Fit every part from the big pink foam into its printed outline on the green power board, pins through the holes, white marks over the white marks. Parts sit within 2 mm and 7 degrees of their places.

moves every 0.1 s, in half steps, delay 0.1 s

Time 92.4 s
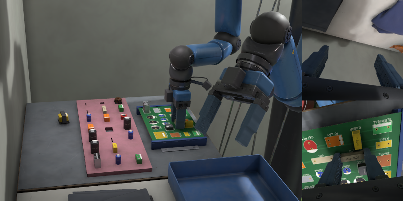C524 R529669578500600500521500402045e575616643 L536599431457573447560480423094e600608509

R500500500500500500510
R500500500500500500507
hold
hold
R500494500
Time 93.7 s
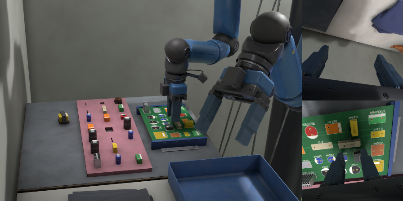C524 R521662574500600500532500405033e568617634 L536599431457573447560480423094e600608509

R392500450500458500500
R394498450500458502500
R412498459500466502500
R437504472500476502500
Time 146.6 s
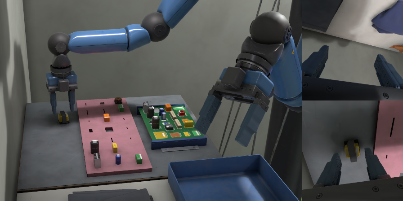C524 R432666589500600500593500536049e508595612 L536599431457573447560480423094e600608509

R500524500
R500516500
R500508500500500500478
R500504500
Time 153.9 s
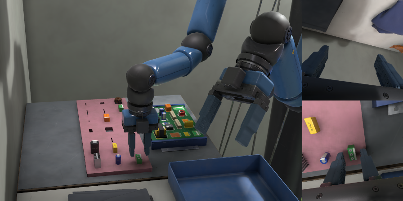C524 R498667526500600500598500521032e541607593 L536599431457573447560480423094e600608509

R500522500
R500518500
R500510500500500500479
R500504500
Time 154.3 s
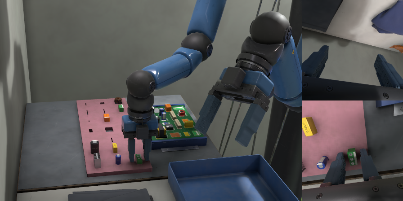C524 R498672526500600500598500522032e541606593 L536599431457573447560480423094e600608509

hold
hold
hold
hold
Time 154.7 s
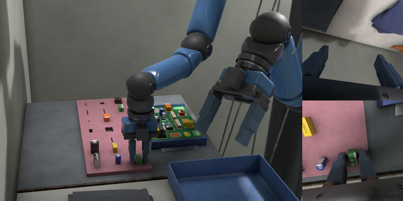C524 R498672526500600500598500522014e541606593 L536599431457573447560480423094e600608509

R502498500500500500496
R502488500
R502478502500500500496
R508468508
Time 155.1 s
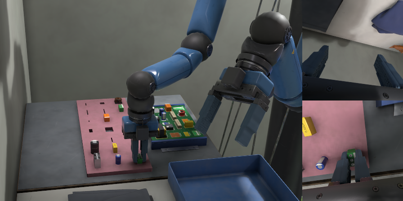C524 R498670526500600500598500522014e542607593 L536599431457573447560480423094e600608509

R517464517
R533476529
R548492544
R568500561
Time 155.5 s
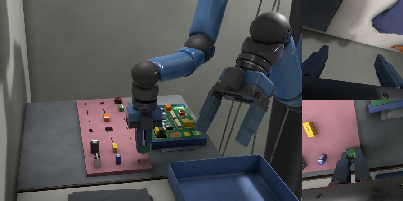C524 R503664531500600500598500521014e547611600 L536600431457573447560480423094e600608509

R581500571
R587500577
R589500580
R587500579
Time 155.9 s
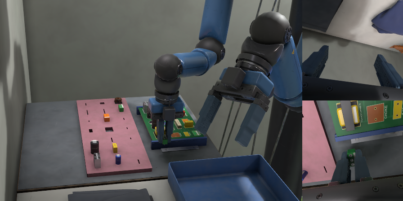C524 R521664546499600499598501522014e560617620 L536599431457573447560480423094e600608509

R583502575
R570502563
R556502550
R539506534
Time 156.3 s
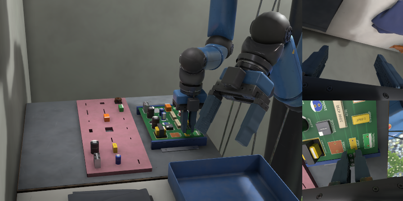C524 R538664562499600500598501522014e568617637 L536599431457573447560480423094e600608509

R523510519
R510508508
hold
R500500500
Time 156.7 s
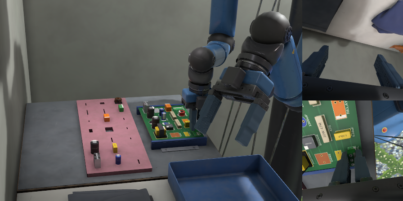C524 R542666566500600500598500522014e569617641 L536599431457573447560480423094e600608509

hold
hold
R500502500
R502504498500502500500
R502506498
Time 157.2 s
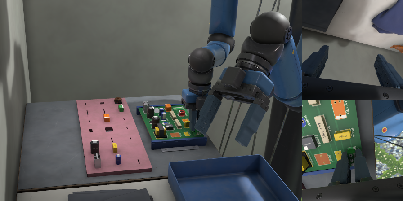C524 R543667566500600500598500521014e569617641 L536599431457573447560480423094e600608509

R500508500
R500510500
R500510500
hold
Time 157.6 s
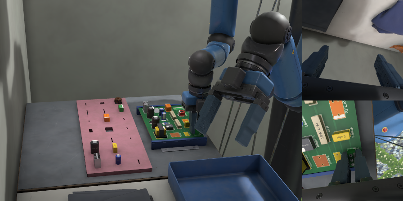C524 R543669565500600500598500521014e569617641 L536599431457573447560480423094e600608509

hold
R500502500500500500510
R500502500500500500506
hold
hold
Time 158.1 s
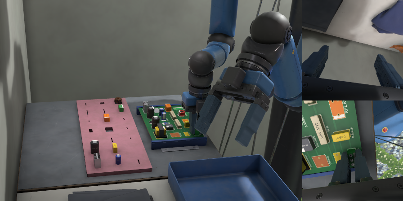C524 R543669565500600500598500521024e569617641 L536599431457573447560480423094e600608509

R500498500
R500488500
R500474500
R498462500
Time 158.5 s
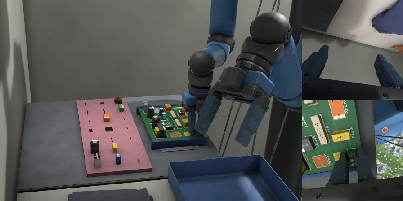C524 R543667565500600500598500521020e569617641 L536599431457573447560480423094e600608509

R494458498500500500522
R476470491
R457486484
R433496475
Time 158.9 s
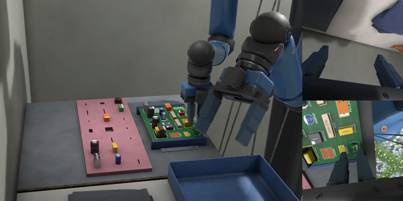C524 R539660564500600500598500521023e568617636 L536599431457573447560480423094e600608509

R413498467
R395500460
R386500457500498500500
R382500457
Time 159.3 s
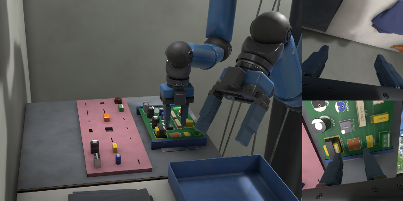C524 R519660556501600500598500521042e559617620 L536599431457573447560480423094e600608509

R382500455
R382498455
R382498455
R384498457
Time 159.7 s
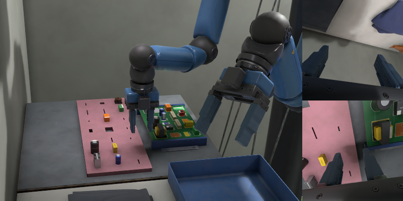C524 R492660547501600500598499521042e542611604 L536599431457573447560480423094e600608509

R390500458500498502500
R407500464
R429502473
R455506482
